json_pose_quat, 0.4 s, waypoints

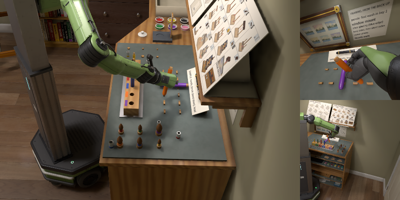R 400 -458 933, 44 56 -71, 72 -69 -10, 16, tips 15 30 124, 24 61 125, 6 61 125, -10 43 56. Base. Camera -360 -1404 1972, 41 59 -70, 84 -54 4
{"arm": {"position": [0.400, -0.458, 0.933], "rotation": [0.192, -0.857, -0.345, -0.332], "gripper": 0.016, "thumb": [0.015, 0.030, 0.124], "index": [0.024, 0.061, 0.125], "middle": [0.006, 0.061, 0.125], "ring": [-0.010, 0.043, 0.056]}, "base": [0.000, 0.000, 0.000]}

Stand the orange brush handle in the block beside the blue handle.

{"arm": {"position": [0.342, -0.450, 0.964], "rotation": [0.327, -0.726, -0.464, -0.387], "gripper": 0.001, "thumb": [0.017, 0.047, 0.119], "index": [0.023, 0.054, 0.122], "middle": [0.005, 0.052, 0.122]}}
